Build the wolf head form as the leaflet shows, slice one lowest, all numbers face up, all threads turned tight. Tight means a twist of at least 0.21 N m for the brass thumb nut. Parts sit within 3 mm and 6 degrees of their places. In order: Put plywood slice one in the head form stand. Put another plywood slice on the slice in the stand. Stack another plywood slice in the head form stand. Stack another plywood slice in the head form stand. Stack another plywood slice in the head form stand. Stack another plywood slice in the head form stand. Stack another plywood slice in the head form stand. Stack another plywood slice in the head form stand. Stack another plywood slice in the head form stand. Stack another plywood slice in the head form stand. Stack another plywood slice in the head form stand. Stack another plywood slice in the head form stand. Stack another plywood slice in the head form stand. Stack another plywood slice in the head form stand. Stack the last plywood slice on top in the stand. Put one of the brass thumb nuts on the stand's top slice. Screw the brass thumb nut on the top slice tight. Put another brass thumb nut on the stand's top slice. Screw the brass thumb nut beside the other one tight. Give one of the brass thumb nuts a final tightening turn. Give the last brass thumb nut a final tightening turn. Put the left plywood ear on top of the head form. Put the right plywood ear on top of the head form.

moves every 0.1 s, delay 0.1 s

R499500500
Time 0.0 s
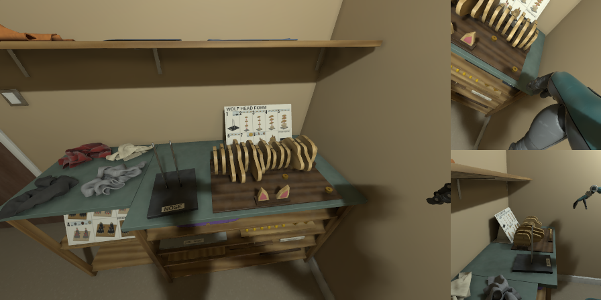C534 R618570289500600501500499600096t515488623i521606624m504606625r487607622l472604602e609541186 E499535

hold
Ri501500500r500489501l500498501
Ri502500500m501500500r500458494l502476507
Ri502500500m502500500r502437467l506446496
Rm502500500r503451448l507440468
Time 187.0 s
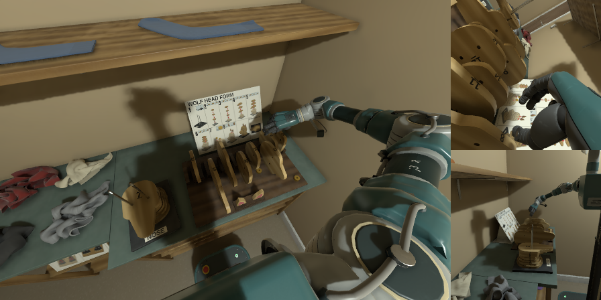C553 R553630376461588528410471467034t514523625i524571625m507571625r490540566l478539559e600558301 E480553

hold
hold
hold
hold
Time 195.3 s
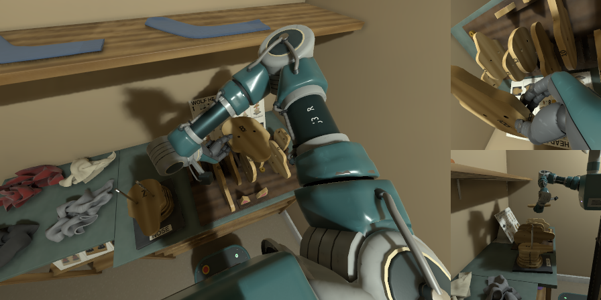C553 R502595333569499572502600500011t515534624i524559625m507560624r490543556l478542551e530533331 E480553

B499547500
B499553501
B499558501
B499562500
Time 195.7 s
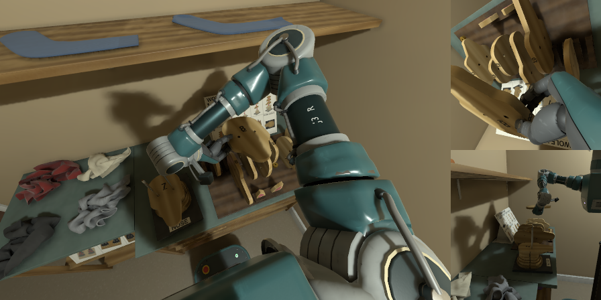C553 R502595333569498572502600500011t515534624i524559625m507560624r490543556l478542551e532533332 E480553

B499564500
B499566500
B499567500
B499567500
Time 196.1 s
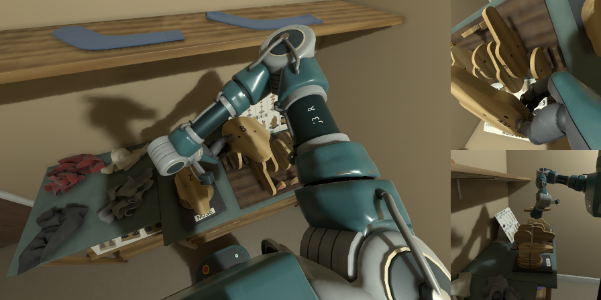C553 R503595333569498572502600500011t515534624i524559625m507560624r490543556l478542551e533533332 E480553

B499565501
B498563501
B499559500
B499554500
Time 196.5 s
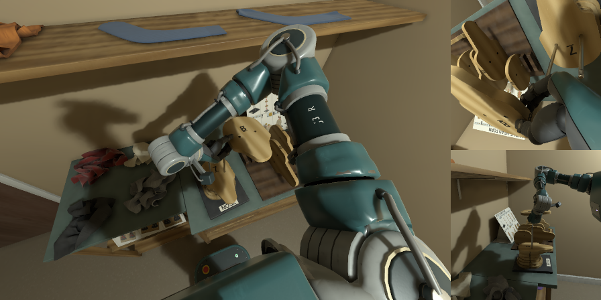C553 R503595333569498572502600500011t515534624i524559625m507560624r490543556l478542551e533533332 E480553

B499548500
B499542500
B500535500
B500527500
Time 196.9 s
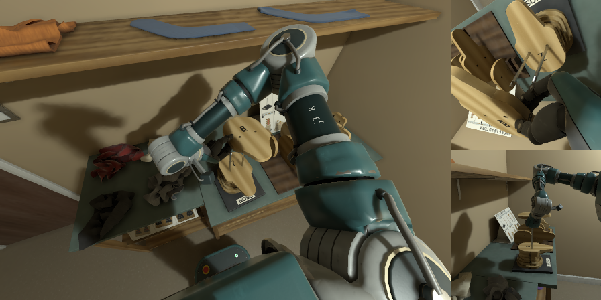C553 R503595333569498572502600500011t515534624i524559625m507560624r490543556l478542551e533533332 E480553

B499519500
B499510500
Rt501520493m499493498
hold
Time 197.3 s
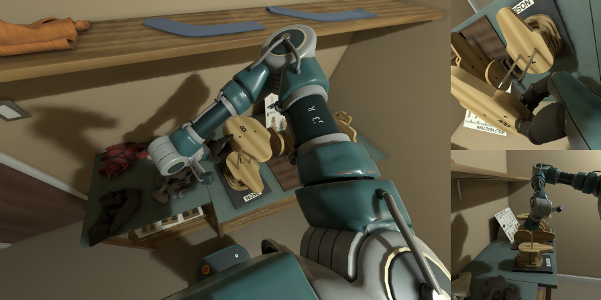C553 R503595333569498572502600500011t515534624i524559625m507560624r490543556l478542551e531533331 E480553

hold
hold
hold
R499509498501500500500e494499499
